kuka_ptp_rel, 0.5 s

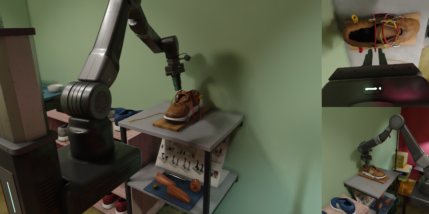R joints -11 46 71 -12 65 107, 640 6 944, -1 -19 -98, -100 2 0, 17. Torso joints 451. Base. Camera -422 -623 1253, 78 54 -32, 57 -82 -3

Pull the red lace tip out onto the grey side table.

PTP_REL {A1 0.01, A2 0.82, A3 0.58, A4 -0.15, A5 -1.34, A6 0.32}
